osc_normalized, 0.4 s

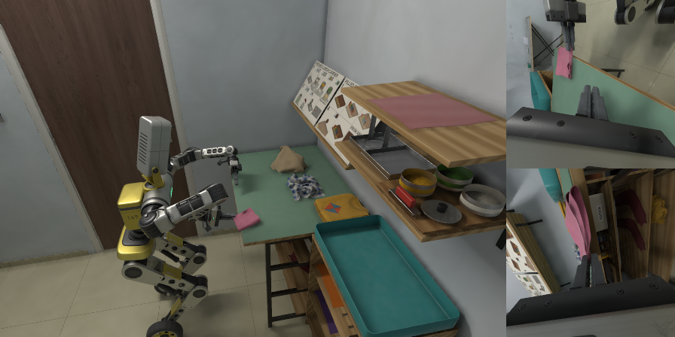R 399 -15 787, 97 0 -26, -26 0 -97, 5. L 448 207 849, 0 -79 -62, 0 62 -79, 3. Base. Camera 359 -1208 1826, 12 84 -53, 99 -17 -5

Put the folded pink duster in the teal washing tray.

[0.004, -0.008, 0.030, 0.003, 0.032, 0.040, 0.88, -0.001, 0.001, 0.008, 0.023, -0.015, 0.000, 0.88, 0.000, 0.000, 0.000]
